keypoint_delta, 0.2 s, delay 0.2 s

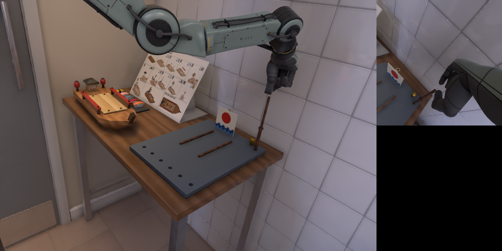R 315 281 832, 0 100 0, 58 0 82, 9, tips 22 36 128, 24 76 130, 8 52 90, -13 49 79. Base. Camera 1372, 5 46 89, 100 -10 0

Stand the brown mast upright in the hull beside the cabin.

R499530500497499496502499503t500500500i500500500m501500500r500500499 B500500500
